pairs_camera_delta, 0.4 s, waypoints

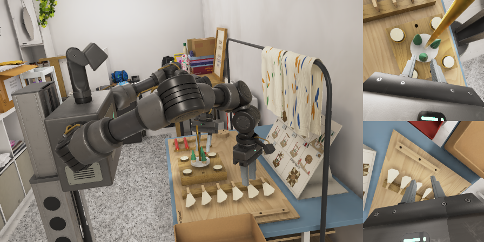R 221 189 1007, 11 94 32, -64 31 -70, 37. L 94 123 1359, -10 99 -11, -90 -5 43, 37. Base. Camera 1407, -11 -94 -32

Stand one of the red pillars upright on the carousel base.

R: position x=+0 y=+0 z=+0 | L: position x=-16 y=-83 z=+72 rotation rx=+20.1 ry=-7.8 rz=-3.4 | base forward=+0 left=+0 turn_left=+0.0
